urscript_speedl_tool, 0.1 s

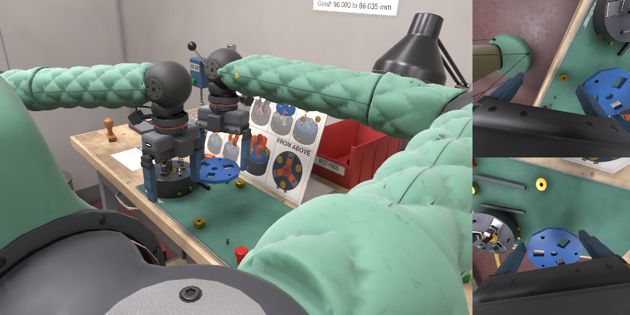R -35 384 827, -5 99 -10, 89 -1 -45, 104. L -127 385 708, -1 100 -1, 65 1 76, 104. Camera 508, 0 41 91, 100 0 0

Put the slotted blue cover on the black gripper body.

speedl(in_tool([0.042, -0.155, -0.018, 0.02, -0.03, 0.19]), a=5) # right
rq_move(36) # right
speedl(in_tool([0.183, 0.003, -0.014, 0.05, 0.01, 0.16]), a=5) # left
rq_move(12) # left
